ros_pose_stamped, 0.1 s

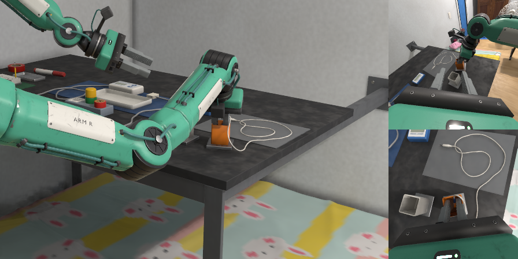R 868 -226 53, 44 25 -86, 48 -88 -1, 15. L 744 -77 206, 65 -64 -41, -76 -51 -40, 40. Camera -430 -1157 570, 75 59 -31, 62 -78 2
right_pose: {position: {x: 0.8676, y: -0.2258, z: 0.0532}, orientation: {x: -0.935, y: -0.238, z: -0.253, w: 0.071}}
right_gripper: {position: 0.0151}
left_pose: {position: {x: 0.7442, y: -0.0770, z: 0.2058}, orientation: {x: 0.684, y: -0.485, z: 0.537, w: 0.086}}
left_gripper: {position: 0.0404}

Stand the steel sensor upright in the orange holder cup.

right_pose: {position: {x: 0.8649, y: -0.2270, z: 0.0589}, orientation: {x: -0.935, y: -0.238, z: -0.253, w: 0.071}}
left_pose: {position: {x: 0.7442, y: -0.0772, z: 0.2058}, orientation: {x: 0.684, y: -0.485, z: 0.537, w: 0.086}}
